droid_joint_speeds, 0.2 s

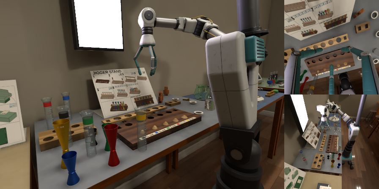R joints 132 33 -104 95 -61 93 25, 493 -61 246, 0 1 -100, -82 -57 0, 76, tips 0 -43 200, 39 23 200, -39 22 200. Torso joints 250. Base. Camera -101 549 308, 71 -67 -21, -69 -72 -3

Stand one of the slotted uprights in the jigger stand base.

[0.04, 0.42, -0.19, -0.18, -0.15, 0.12, -0.21, 0.68, 0.000, 0.041, 0.000, -0.034, -0.019, 0.000, 0.034, -0.018, 0.000, -0.007, 0.000, 0.000, 0.00]
